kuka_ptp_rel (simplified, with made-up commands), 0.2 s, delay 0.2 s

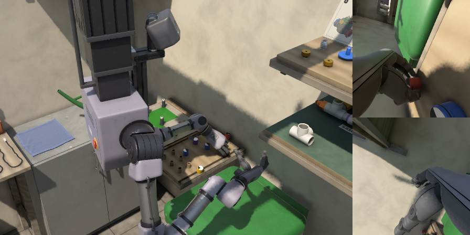R joints -12 26 134 56 -27 82, 479 -197 371, 36 91 21, 93 -32 -19, 96, tips 15 -12 123, 26 105 124, 5 106 125, -16 106 122, -40 102 103. L joints 18 3 80 38 -62 -100, 605 211 38, 58 11 -81, -17 98 1, 34, tips 15 -22 124, 23 -71 125, 5 -71 125, -11 -40 65, -27 -37 59. Torso joints 589. Base. Camera -276 -1206 1385, 33 76 -57, 92 -40 0

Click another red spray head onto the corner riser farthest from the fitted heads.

R: PTP_REL {A1 0.05, A2 -0.04, A3 -0.02, A4 0.01, A5 -0.04, A6 -0.03}
L: PTP_REL {A1 0.78, A2 0.22, A3 2.19, A4 -0.63, A5 -3.49, A6 3.27}
L: GRIP(38.8)
